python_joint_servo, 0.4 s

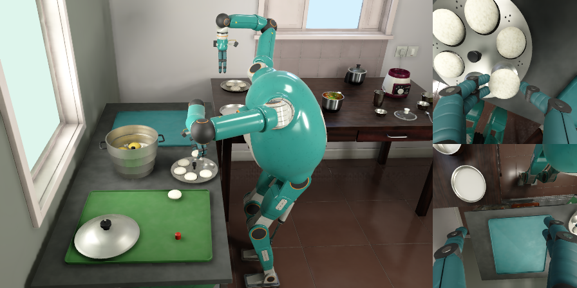R joints 74 134 -26 127 -43 98 122, 245 -365 331, 0 0 -100, 0 100 0, 126, tips 0 -75 146, 12 74 147, -12 74 147. L joints 98 52 -78 121 -93 83 28, 375 77 62, -1 -1 -100, 45 -89 0, 48, tips 0 33 145, 12 -32 147, -12 -32 146. Torso joints 444. Base. Camera 369 1680 1046, -4 -86 -51, -100 4 2
right.servo_j([1.296, 2.332, -0.459, 2.220, -0.744, 1.718, 2.128])
right.gripper.move(0.126)
right.move_thumb(0.000, -0.075, 0.146)
right.move_index(0.012, 0.074, 0.147)
right.move_middle(-0.012, 0.074, 0.147)
left.servo_j([1.703, 0.901, -1.363, 2.120, -1.617, 1.445, 0.483])
left.gripper.move(0.048)
left.move_thumb(0.000, 0.033, 0.145)
left.move_index(0.012, -0.032, 0.147)
left.move_middle(-0.012, -0.032, 0.146)
torso.move(0.444)
base.move(0.000, 0.000, 0.000)

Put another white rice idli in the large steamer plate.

left.servo_j([1.648, 0.868, -1.408, 2.104, -1.709, 1.413, 0.495])
left.gripper.move(0.033)
left.move_thumb(0.000, 0.029, 0.145)
left.move_index(0.012, -0.030, 0.146)
left.move_middle(-0.012, -0.029, 0.146)
